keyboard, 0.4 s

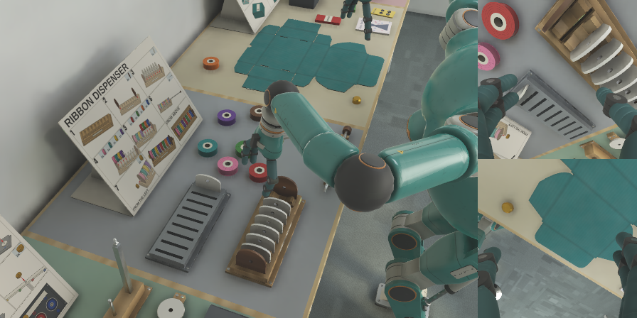R 367 767 1438, 0 100 0, -29 0 96, 126, tips 0 -75 146, 12 74 147, -12 74 147. L 39 839 839, -20 98 2, 35 9 -93, 90, tips 0 54 145, 12 -53 147, -12 -53 146. Base. Camera 1750, 0 68 73, 100 1 0

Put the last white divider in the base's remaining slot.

L> a43 w18 i2 q20 l4
